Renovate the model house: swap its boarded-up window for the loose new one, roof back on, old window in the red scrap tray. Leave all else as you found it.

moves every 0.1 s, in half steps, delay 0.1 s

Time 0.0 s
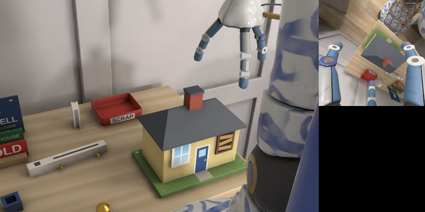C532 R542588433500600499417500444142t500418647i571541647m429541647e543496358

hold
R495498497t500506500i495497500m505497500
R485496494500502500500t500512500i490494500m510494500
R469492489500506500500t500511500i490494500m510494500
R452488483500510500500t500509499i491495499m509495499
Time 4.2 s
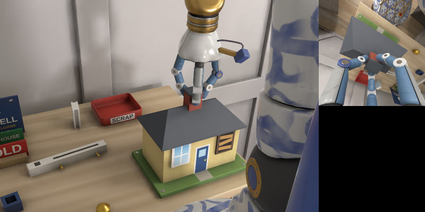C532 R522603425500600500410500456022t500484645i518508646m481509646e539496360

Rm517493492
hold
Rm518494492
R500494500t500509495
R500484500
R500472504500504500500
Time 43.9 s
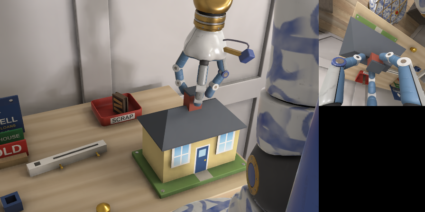C532 R524603426495600496410493458042t500473646i524514646m472516646e541497361

R501484498t500493500i505503500
R501466498m498501500
R500446500
R500430500501500498500
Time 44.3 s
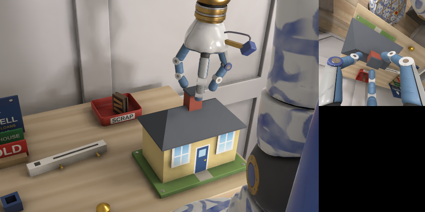C532 R524596426495600496410494458052t500466646i529517646m470517646e541495357

R500422500503500495500
R500430500504500493500
R498450499503500495500
R498470499502500497500
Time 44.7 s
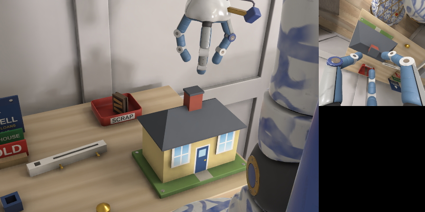C532 R524581426499600499409498458052t500466646i529517646m470517647e541494350

R500482500
R499488502
R499494502
R500498500
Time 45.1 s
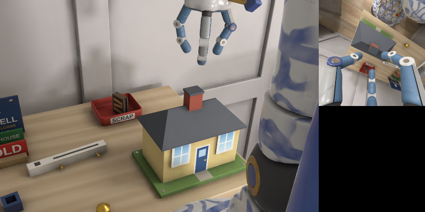C532 R524578426499600500409499458052t500466646i529517646m470517647e541494349

hold
hold
hold
hold
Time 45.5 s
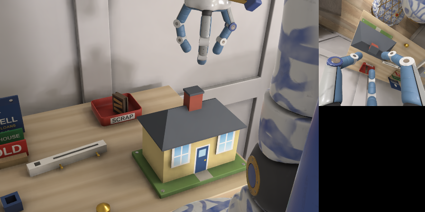C532 R524578426499600500409499458052t500466646i529517646m470517647e541494349

hold
hold
hold
hold
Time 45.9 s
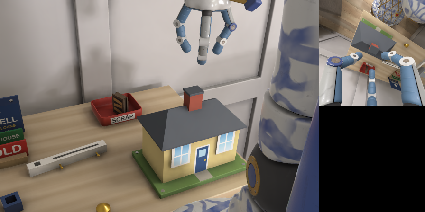C532 R524578426499600500409499458052t500466646i529517646m470517647e541494349

done
